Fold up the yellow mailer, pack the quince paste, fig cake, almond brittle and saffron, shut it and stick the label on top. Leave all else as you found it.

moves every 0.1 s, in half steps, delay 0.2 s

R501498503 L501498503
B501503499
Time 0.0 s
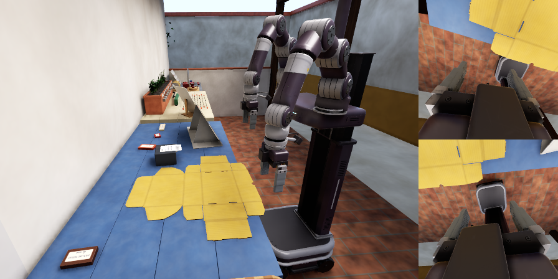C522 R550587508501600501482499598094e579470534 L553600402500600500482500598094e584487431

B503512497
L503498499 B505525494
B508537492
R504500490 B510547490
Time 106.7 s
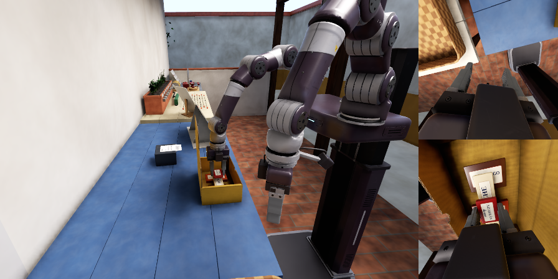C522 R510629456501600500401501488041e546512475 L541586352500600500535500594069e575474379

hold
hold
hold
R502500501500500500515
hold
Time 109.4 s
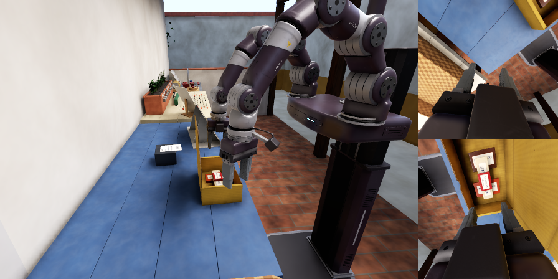C522 R508595468496600499401495488056e552486483 L518582377494600497579506561056e567473394

R450424596501500507500 L440486568497542505500
R439436592501500507500 L439486567497542505500
R417472573501500507500 L440486568497542505500
R403508552501502507500 L442486564499540506500
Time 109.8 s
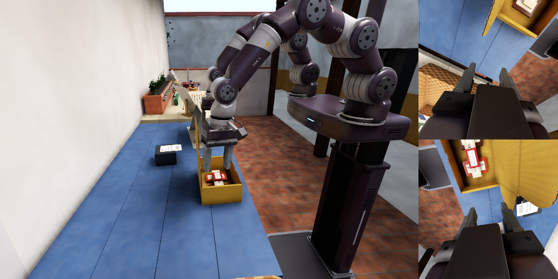C522 R500578486491600498401491488056e556474496 L504579391491600497593510534056e562476402

R432516529 L465492540500526504500
R474506511501500503500 L488496514
hold
hold
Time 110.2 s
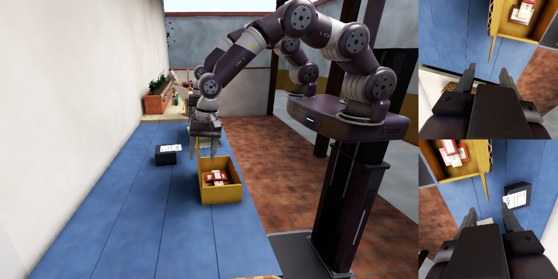C522 R484579496488599498401488488056e549480502 L494577402488599498599513511056e558479409

hold
hold
hold
hold
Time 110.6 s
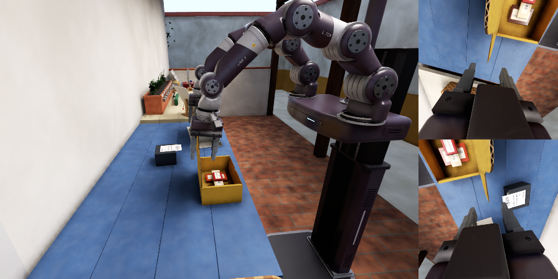C522 R484578496487599498402487488056e549480502 L495577402487599498598513512056e558479409

hold
R503496499
R501498498
hold
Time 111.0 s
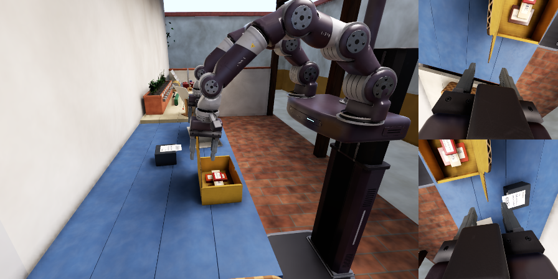C522 R484579496487599498402487488056e548480502 L495577402487599498598513512056e558479409

hold
hold
R505536496501500494500 L502538505501500494500
R506576489501500485500 L501578510501500485500
